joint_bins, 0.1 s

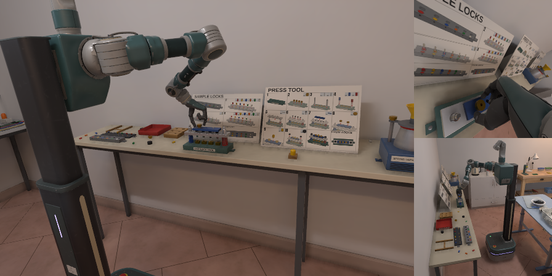R joints 97 36 -126 106 -126 80 -50, 541 -179 131, -1 0 -100, 66 -75 0, 20, tips 16 23 124, 15 71 126, 7 43 74, -10 40 66, -22 40 59. Torso joints 774. Base. Camera -549 -750 457, 85 42 -31, 42 -91 -8

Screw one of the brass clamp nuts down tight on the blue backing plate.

125 142 130 132 111 103 90 53 128 128 128 128 128 128 128 128 128 128 128 128 128 128 128 130 128 128 128
